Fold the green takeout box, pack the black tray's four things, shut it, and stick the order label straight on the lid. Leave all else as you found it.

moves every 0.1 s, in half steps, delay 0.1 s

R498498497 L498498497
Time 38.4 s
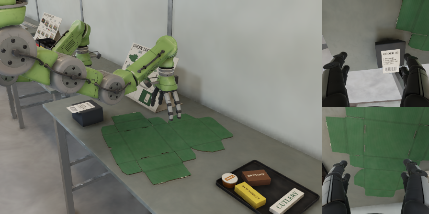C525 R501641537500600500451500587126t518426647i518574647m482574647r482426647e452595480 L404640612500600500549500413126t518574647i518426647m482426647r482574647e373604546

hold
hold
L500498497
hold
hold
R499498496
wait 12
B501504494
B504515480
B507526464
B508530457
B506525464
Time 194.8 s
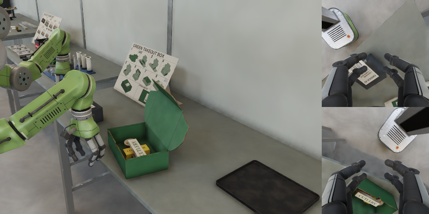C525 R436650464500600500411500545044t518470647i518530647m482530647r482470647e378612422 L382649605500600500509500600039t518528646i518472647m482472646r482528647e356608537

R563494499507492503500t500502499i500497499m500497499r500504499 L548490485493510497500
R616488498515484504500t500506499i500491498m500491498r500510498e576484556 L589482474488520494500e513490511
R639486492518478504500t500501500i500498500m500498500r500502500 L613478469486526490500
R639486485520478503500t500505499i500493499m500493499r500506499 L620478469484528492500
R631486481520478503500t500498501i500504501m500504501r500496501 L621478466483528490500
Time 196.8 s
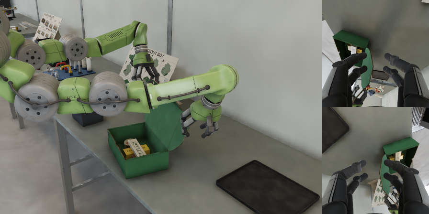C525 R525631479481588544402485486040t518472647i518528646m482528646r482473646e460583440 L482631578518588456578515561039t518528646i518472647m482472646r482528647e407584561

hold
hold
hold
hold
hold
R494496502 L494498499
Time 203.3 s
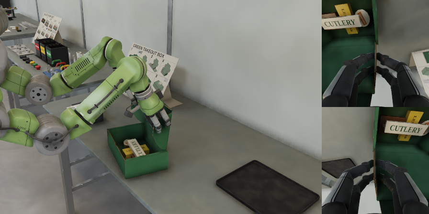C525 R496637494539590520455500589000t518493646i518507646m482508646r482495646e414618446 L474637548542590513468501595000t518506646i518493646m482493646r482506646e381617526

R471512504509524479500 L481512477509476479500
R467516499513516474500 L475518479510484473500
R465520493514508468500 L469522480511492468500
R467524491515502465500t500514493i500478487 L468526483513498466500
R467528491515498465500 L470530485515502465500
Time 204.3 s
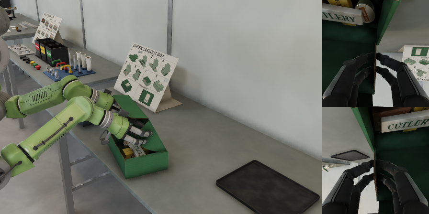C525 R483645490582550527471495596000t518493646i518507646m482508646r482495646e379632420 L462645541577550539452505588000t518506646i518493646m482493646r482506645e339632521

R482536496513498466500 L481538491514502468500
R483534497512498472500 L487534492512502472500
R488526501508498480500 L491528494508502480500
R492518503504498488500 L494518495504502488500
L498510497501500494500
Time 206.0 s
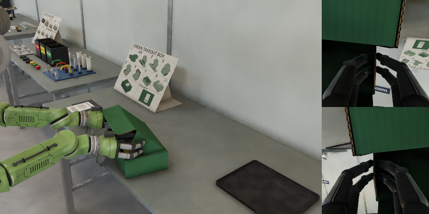C525 R478653489592521533468492594003t518489646i518509646m482510646r482491647e372632409 L457652539588521543455508589000t518506646i518493646m482493645r482506645e326633524

Rt500481499i500516500m500516500r500479498
Rt500476498i500519500m500518500r500480499
Rt500487500r500487501
Rt500497501i500509500m500508500r500494501
hold
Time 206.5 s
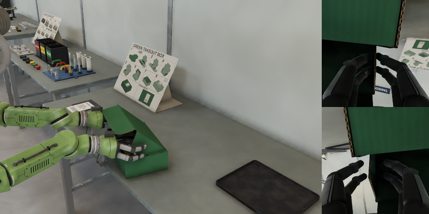C525 R478653489592521533468492594049t518464645i518529646m482530646r482469646e372632409 L457652539588521543455508589000t518506646i518493646m482493645r482506645e326633524

hold
R493500497498498501500 Li500523487m500524486r500480490
R468504483490492503500
R441508468481486508500
R431508465479490519500
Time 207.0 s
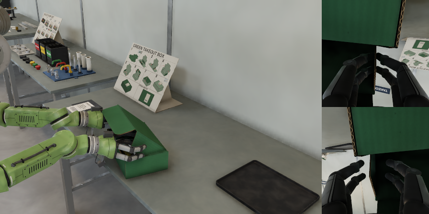C525 R476654488591523535466495594050t518467647i518533646m482533646r482467646e370631407 L457652539588521543455508589000t518506646i518493646m482493645r482506645e326633524

R439506472484496529500
R456502482484500533500
R468498489485500535500
R474494491485500538500
R474490491485500538500
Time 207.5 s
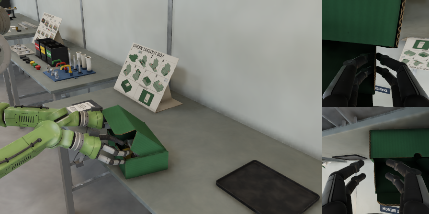C525 R461655481581549533462500592050t518467647i518533646m482533646r482467646e366625398 L457652539588521543455508589000t518506646i518493646m482493645r482506645e326633524

R474484494485500535500
R472480495485500535500
R473472497484500536500
R473468497484498536500e530494550 Le502500499
R476464500481494533500e537488552 Le500502500
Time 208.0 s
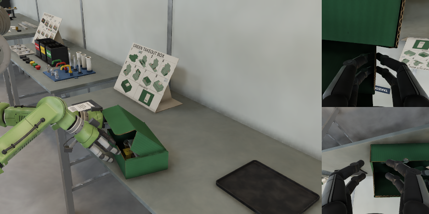C525 R453652479560576525461500592050t518467647i518533646m482533646r482467646e369625406 L457652539588521543455508589000t518506646i518493646m482493645r482506645e326633524

R476462505479488529500
R480460509478480521500
R486460512479474515500
R492462516480470509500
R493462517482468506500 Lr500481491
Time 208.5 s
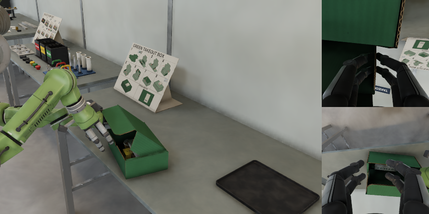C525 R446642480539591517448507585050t518467647i518533646m482533646r482467646e378621417 L457652539588521543455508589000t518506646i518493646m482493645r482506645e326633524

R494464516482466503500
R494464516484466502500
R497466517485466503500
R498468518485466503500
R505472521487464502500
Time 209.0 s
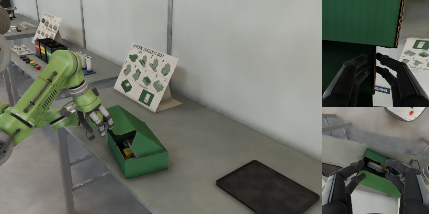C525 R444633485531594513424516563050t518467647i518533646m482533646r482467646e384612424 L457652539588521543455508589000t518506646i518493646m482493645r482506645e326633524

R509478520488464504500e525478531
R515482521488464504500e528484536
R520486525488464504500e528482536 Le500498500
R524490527488464504500e531484537
R526494526488464504500e532488539
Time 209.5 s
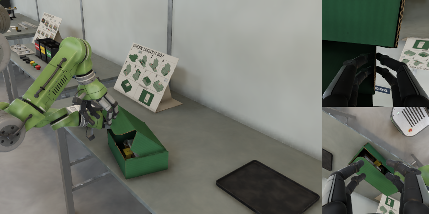C525 R447627491524597510408519533050t518467647i518533646m482533646r482467646e391606433 L457652539588521543455508589000t518506646i518493646m482493645r482506645e326632524

R530496528490464503500
R530498528491464504500
R530496528491464504500e534488537
R530496528491464504500 Lt500486493m500525485
R530498528493464505500
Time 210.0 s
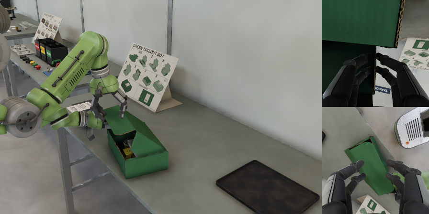C525 R454626498517598507401517500050t518467647i518533646m482533646r482467646e400602443 L457652539588521543455508589000t518506646i518493646m482493645r482506645e326632524

R531496527493464505500
R531496527493464505500
R527498528493466505500
R517512524496476505500
R507526520496488505500
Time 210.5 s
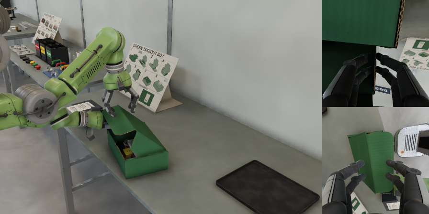C525 R462626506510599504406511467050t518467647i518533646m482533646r482467646e409595452 L457652539588521543455508589000t518506646i518493646m482493645r482506645e326632524

R499532516498496504500
R496528515499500506500
R497522510
R499512506
R498506501500500500500
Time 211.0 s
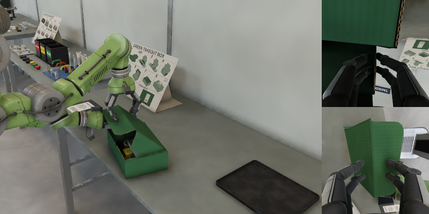C525 R463633510505600502408505461050t518467647i518533646m482533646r482467646e412597455 L457652539588521543455508589000t518506646i518493646m482493645r482506645e326632524

hold
Lr500482492
hold
hold
Rm500501501
hold
R500502497
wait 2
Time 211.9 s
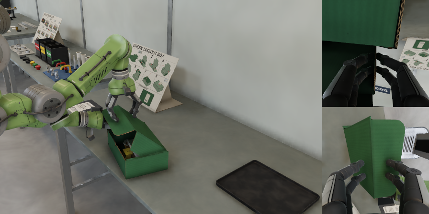C525 R463634511505600502408505461050t518467647i518533646m482533647r482467646e412598455 L457653539588521543455508589000t518506646i518493646m482493645r482506646e326632524

hold
R500500500 Lt500493497i500512494m500514493r500491496
Lt501500500i500501500m500501500r500499500
Lt500501500i500499500m500499500r500501500
Lt500501500i500498500m500499500r500501500
Lt500501499i500498499m500498499r500502499
R499500498m500500499 Lt500502500i500497500m500498500r500502500
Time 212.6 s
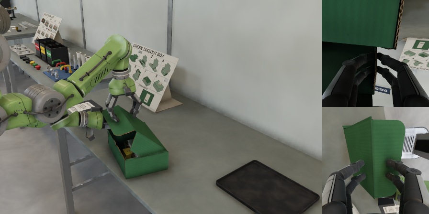C525 R463634511505600502408505461050t518467647i518533646m482533647r482467646e412598456 L457653539588521543455508589001t518509647i518491646m482491646r482508646e326633524

Lt500509499i500492500m500491500r500510500
Lt500516500i500486501m500486501r500515501
Lt500522499i500482501m500482501r500518501
Lt500519500i500481501m500481501r500519501
Lt500516500i500481500m500480500r500519500
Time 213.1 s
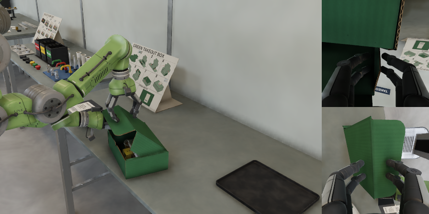C525 R463634511505600502408505461050t518467647i518533646m482533646r482467646e412598456 L457653539588521543455508589031t518525646i518478647m482478647r482521647e326633524

L499500498t500514501i500481500m500480500r500519500
Ri500501501 Lt500515500i500481499m500481499r500519499
Lt500517500i500481500m500481500r500519500
Lt500517500i500481500m500482500r500519500
Lt500512500i500487500m500488500
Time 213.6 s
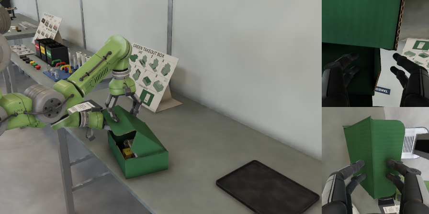C525 R463634511505600502408505461050t518467647i518533647m482533646r482467646e412598455 L457653539588521543455508589085t518551647i518450647m482449647r482550647e326633524

hold
Li500498499
hold
hold
hold
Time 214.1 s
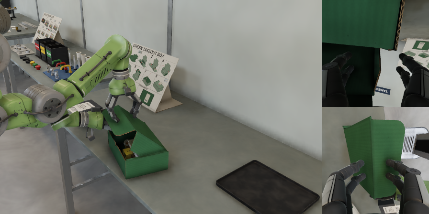C525 R463634511505600502408505461050t518467647i518533647m482533646r482467646e412598456 L457653539588521543455508589109t518563647i518438647m482437647r482562647e326633524

hold
L480500492503504505500
Ri500502500 L450506481508512514500
L431508475506514523500
L431506475496508530500
Ri500500499 L443502482489502532500
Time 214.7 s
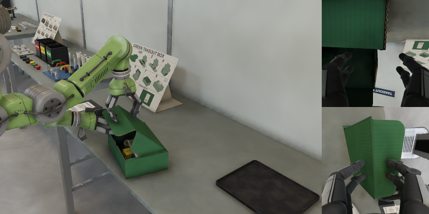C525 R463634511505600502408505461051t518467647i518534647m482533646r482467646e412598455 L449655536588528538460501592109t518563647i518437646m482437647r482562647e318629526

Ri500499500 L458500488485500535500
L466496497485500535500
L471494504485500535500
L473494517487498536500
Ri500498500 L474494536489496537500
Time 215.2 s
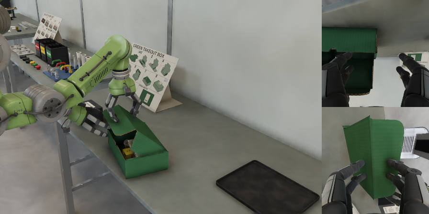C525 R463634511505600502408505461051t518467647i518534647m482533646r482467646e412598456 L437655534575557532461500592109t518563647i518437646m482437647r482563647e314626526

L477492551494496536500
L480492561494494536500
L486494566494494536500
L492494569495494538500
Ri500498500 L519494568492494537500
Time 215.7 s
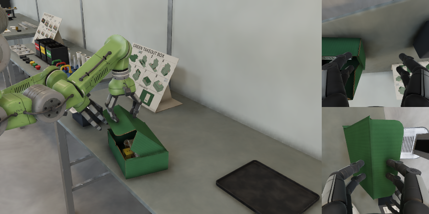C525 R463634511505600502408505461050t518467647i518533647m482533646r482467646e412598455 L431655547551581529458495591109t518563647i518437646m482437647r482563647e326627516

L554496562487496534500
L580496558485500530500
L593496552484502529500
L601496549482502527500
L601496549481502525500
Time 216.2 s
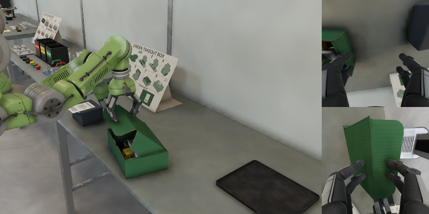C525 R463634511505600502408505461050t518467647i518533647m482533646r482467646e412598455 L445654563525595518459493591109t518563647i518437646m482437647r482563647e363625525

L599498540479502522500
L601502529479502519500
L600504503480502514500
L598508472479500505500
Ri500500499 L590514446480500499500
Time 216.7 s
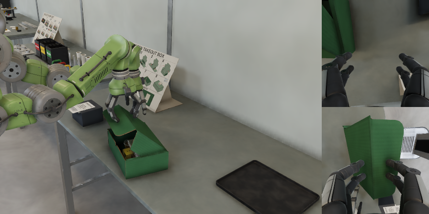C525 R463634511505600502408505461049t518467647i518532647m482533646r482467646e411598455 L471655572505600499462503592109t518563647i518437646m482437647r482563647e398608542

L581520431483500497500
L567528418488500496500
L549534407
Ri500501501 L534538400
Rm500500501 L526540398
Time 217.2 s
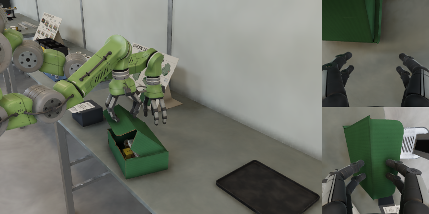C525 R463634511505600502408505461049t518467647i518532646m482533646r482467646e411598455 L491660554505599486462515591109t518563647i518437646m482437647r482563647e414599540

L511534419
L491524453
L482514478499500498500
Ri500501500m500499500
hold
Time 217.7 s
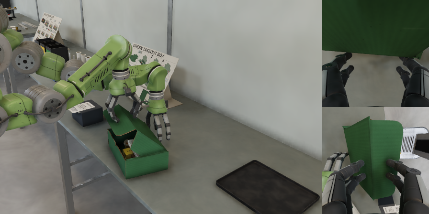C525 R463634510505600502408505461050t518467647i518533647m482534647r482467646e411598455 L494667537506599486462515591109t518563647i518437646m482437647r482563647e414603532

hold
Ri500499500m500499499
R499508498503500493500i500499500 L497498500
R500522500507502483500
R497534500510502473500
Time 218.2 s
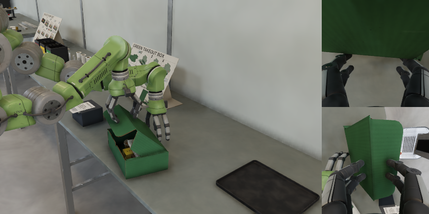C525 R463635511508600503408508462050t518467647i518533647m482533646r482467646e411599455 L493668537506599485462516591110t518563647i518437646m482437647r482563647e414603532

R493534497513500466500
R493536497515500465500m500500501
R496544498514500468500
R497550500512500469500m500500501
R496550498512500469500
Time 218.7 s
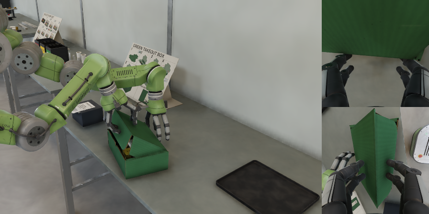C525 R463645511535593514414537465051t518467647i518534647m482534647r482467646e400615446 L493667537506599485462516591109t518563647i518437646m482437647r482563647e414603532

R492546496512500469500
R488540496512500472500
R488528496510500476500i500498500m500498500
R493518497507500483500m500497500
R496510498505500489500
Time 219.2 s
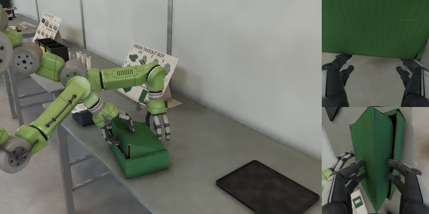C525 R461654510554581522425559469051t518467647i518534647m482534647r482467646e390624433 L493667537506599485462516591109t518563647i518438646m482437647r482563647e414603532

Ri500498500 Lt501499500
hold
R500500500502500499500 Li500499501
Rm500497500 Lt500500499
hold
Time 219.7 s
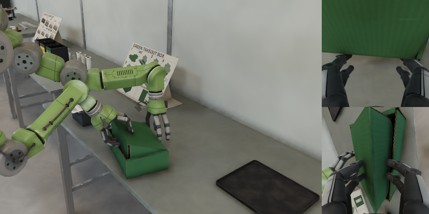C525 R461655510557579524427562470050t518467647i518533647m482534647r482467647e389625430 L493667537506599485462516591109t519562647i518437647m482437647r482563647e414603532

R494490499
R485472493
R481458491496500505500 Li500500499
R484460494493500517500
R487474499488500528500i500501500m500501500 Lt500501501
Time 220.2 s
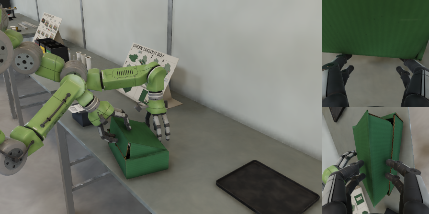C525 R458649508554581523425559469049t518467647i518532647m482531647r482467647e388624430 L493668537506599485462516591109t519562646i518437647m482437647r482563647e414603532

R487494499487500534500i500501500 L497498500
R487506499485500535500 Lt500500501
R489512498484500536500
R489514498484500536500
R486518498485500535500
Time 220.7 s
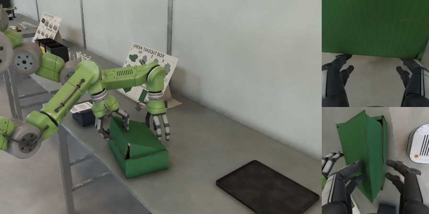C525 R455649508527596511412530463051t518466647i518533647m482532647r482466646e396618440 L493667537506599486462516591110t519563647i518437647m482437647r482563647e413603532

R488522496488500531500
R492528499492500520500r500502500
R494534499496500512500t500501500r500503500
R496540498r500503500e502506499
R499536498r500503500
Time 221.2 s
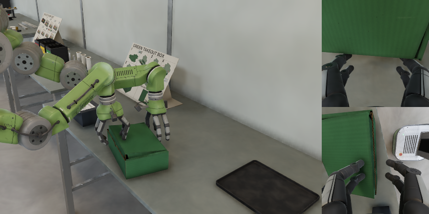C525 R452657507508600504408508462050t518467647i518533647m482533647r482466647e401615446 L493667537506599485462516591110t519563647i518437647m482437647r482563647e413603532

R497528500r500503500
R497516500
hold
hold
R504458492498496501500t500505500i500495500m500495500r500505500 L507450503t500495500i500506500m500505500r500495500
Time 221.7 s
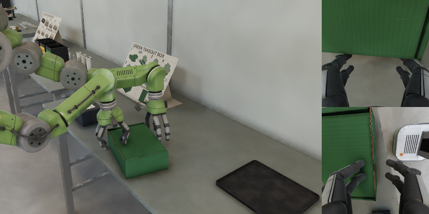C525 R452661508508600504408509462050t518467647i518533647m482533647r482467646e401616446 L493667537506599486462516591110t519563647i518437646m482437647r482563647e413603532

R516416484498494501500 L509404509502504499500t500489500i500512500m500511500r500490500
R549418465498486501500t500505500i500495500m500495500r500505500 L483398514510516490500t500489500i500512500m500511500r500489500
R577456443496478501500t500502500i500498500r500501500 L440430516519532482500t500492500i500512500m500511500r500489500
R592480430496474501500t500512497i500484496m500483495r500516496 L408462516528542478500t500495500i500512500m500511500r500489500
R597486426497472500500t500502500i500498500m500498500r500502500 L394484516534546476500t500496500i500512500m500511500r500489500
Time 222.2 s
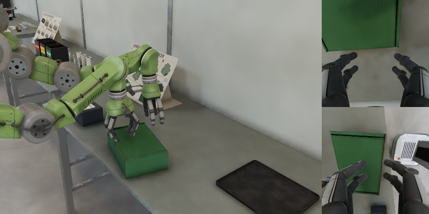C525 R464648499506600503413507451038t518473647i518528646m482527647r482473646e405609446 L487649540514599493478510597083t519551647i518451646m482450647r482550647e408604531

R600490427497472500500t500506498i500492498m500491498r500508498 L388496515538548478500t500495500i500512500m500512500r500489500
R598492428496472501500t500495501i500506502m500507502r500494502 L387498516541550481500t500493500i500512500m500512500r500488500
R598492428496472501500i500504501m500505501 L388498518543548484500t500492500i500512500m500512500r500488500
R601492428497472500500 L389500520544546486500t500491500i500512500m500512500r500488500
R601492428497472500500 L389500520546546489500t500489500i500512500m500512500r500487500
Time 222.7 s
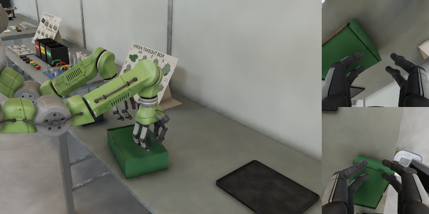C525 R490646480503600502428503430033t518475646i518524646m482524646r482476646e419602446 L459647545535592517519475595056t519541647i518469647m482467647r482533647e372621524

R598490428497472500500 L388500518549544490500t500488500i500506500m500512500r500488500
R598490428497472500500 L388500518551542493500t500488500i500505500m500506500r500494500
R598492428499472498500 L388498518553540495500t500487500i500504500m500505500r500496500
R598492428499472498500 L388498518555538495500t500494498i500511497m500510497r500489497
R598490428497472500500 L397498517552534497500t500484494i500526490m500526489r500474489
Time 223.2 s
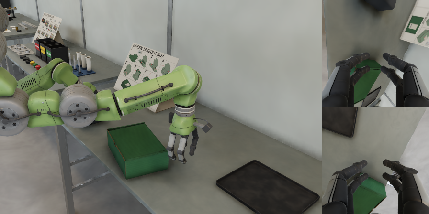C525 R516645461501600501448501415035t518474646i518525646m482525646r482474647e439593443 L432647551552576538547437562027t519523647i518480647m482480647r482520647e331625518

R595490433497472500500 L434498510535522497500t500499500i500501500m500501500r500499500
R583492441500476500500 L473500504t500492498i500505498m500505498r500495498
R557494460500484497500 Lt500505503i500486505m500488504r500512504
R532496480500492497500e526490492 Lt500503502e500498500
R511498495 Lm500491503r500509503
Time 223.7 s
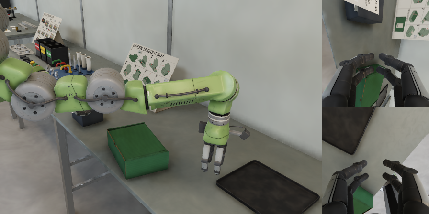C525 R536643446499600500466500406035t518474646i518525646m482525646r482474647e460580438 L421646552559567546553426541013t519516645i518487645m482487645r482513645e308619516

hold
hold
R497498500499500498500
B499501500
B495506500
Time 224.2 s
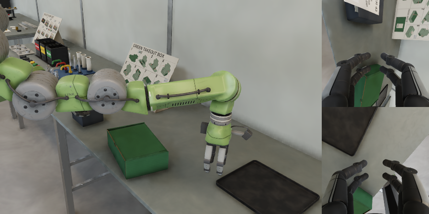C525 R537643446500600500467500406035t518474646i518525646m482525646r482474647e461580437 L420646553559567546553426541022t519519647i518481646m482481647r482519647e308618516

B486515500
R492494503 B476527499
B468537499
B462543499
B459545500
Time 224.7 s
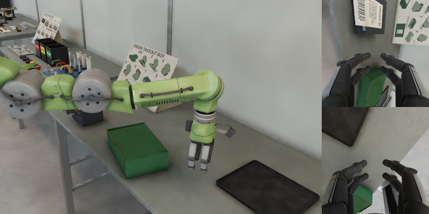C525 R523644452500600500466500406035t518474646i518525646m482525646r482474647e448580443 L406646559558567546553426541022t519519647i518481646m482481647r482519647e296618521

L498500501 B460545500
B464541499
B470534499
B478524499
B488513500
